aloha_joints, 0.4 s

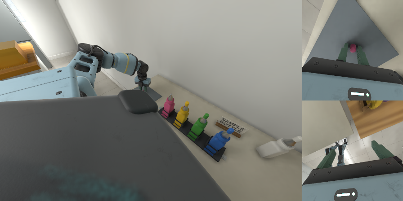R joints 123 80 -86 129 -80 100 -130, 352 -363 251, 0 -1 -100, 0 -100 1, 110. L joints 112 80 -119 77 97 -63 -147, 404 631 20, -1 1 -100, 62 -78 -1, 28. Torso joints 446. Base. Head 58 47. Camera 133 68 560, 36 59 -73, 85 -52 0
[1.955, 1.395, -2.071, 1.335, 1.691, -1.091, -2.560, 0.25, 2.147, 1.397, -1.508, 2.257, -1.389, 1.747, -2.266, 1.00, 0.446, 0.000, 0.000, 0.000, 1.020, 0.812]

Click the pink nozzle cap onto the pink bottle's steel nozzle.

[1.961, 1.399, -2.069, 1.346, 1.684, -1.098, -2.552, 0.00, 2.146, 1.398, -1.508, 2.257, -1.389, 1.747, -2.266, 1.00, 0.446, 0.000, 0.000, 0.000, 1.019, 0.812]
